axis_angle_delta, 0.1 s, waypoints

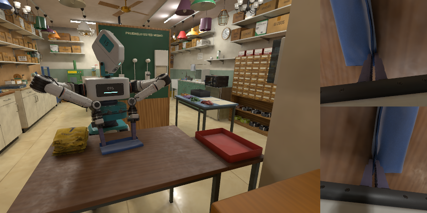R 371 -116 820, 31 8 -95, 95 -2 31, 7. L 377 89 821, 31 -9 -94, -95 2 -32, 7. Base. Camera 1370 -261 1306, -85 48 -24, 49 87 0

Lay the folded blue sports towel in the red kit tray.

right position: 0.1 -0.1 -0.1; rotation: -0.66 0.62 -0.42 0.4; gripper: 0.5
left position: 0.1 0.1 -0.2; rotation: 0.32 0.87 -0.39 0.8; gripper: 0.3
base: 0.0 0.0 0.0
